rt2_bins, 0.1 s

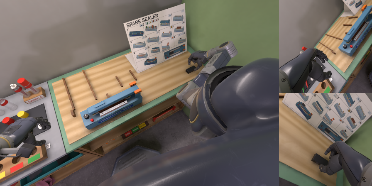R 408 -614 50, 0 0 -100, 100 1 0, 25, tips 15 19 124, 15 75 125, 7 43 74, -10 40 66, -22 39 60. L 362 223 186, 0 0 -100, -93 38 0, 38, tips 15 -21 124, 24 -74 125, 6 -73 125, -10 -40 66, -21 -39 59. Base. Head -30 60. Camera 90 -34 681, 43 -25 -87, -50 -87 0

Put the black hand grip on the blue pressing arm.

0 128 128 128 128 128 128 189 128 128 128 128 128 128 128 128 128 128 128 128 128 128 128 128 128 128 128 128 128 155 128 128 128 128 128 128 128 128 128 128 128 128 128 128 128 128 128 128 128 128
